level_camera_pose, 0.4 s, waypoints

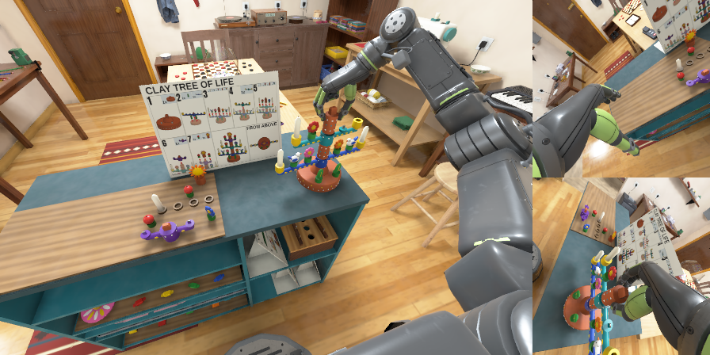R 181 294 536, 1 100 1, -99 1 10, 28, tips 15 24 124, 23 68 125, 6 66 125, -10 43 56, -22 42 51. L -486 268 138, -1 100 1, 30 1 -95, 96, tips 15 12 123, 21 -106 124, 4 -106 125, -13 -107 122, -28 -104 102. Base. Camera 533, 0 71 70, 100 0 0
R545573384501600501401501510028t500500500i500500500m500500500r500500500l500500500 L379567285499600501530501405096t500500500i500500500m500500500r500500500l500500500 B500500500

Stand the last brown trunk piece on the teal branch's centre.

R545575384501600502401501510013t501519495i500492498m500491496l501499501
